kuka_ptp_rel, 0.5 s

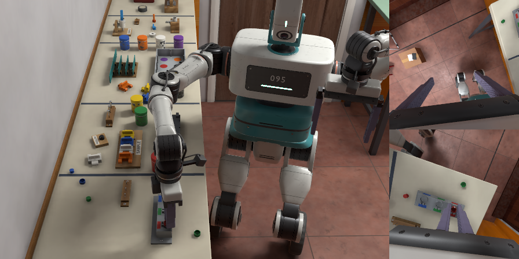R joints 99 18 -98 41 -81 93 -93, 632 -223 54, 1 0 -100, 90 43 0, 18. L joints 149 35 -118 93 136 -98 50, 397 190 264, 0 0 -100, 0 -100 0, 128. Torso joints 220. Base. Camera 1429 26 1008, -77 -18 -61, -24 97 2

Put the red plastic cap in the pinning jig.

R: PTP_REL {A1 -0.23, A2 0.02, A3 -0.02, A4 0.05, A5 -0.04, A6 -0.26, A7 0.02}
R: GRIP(32.9)
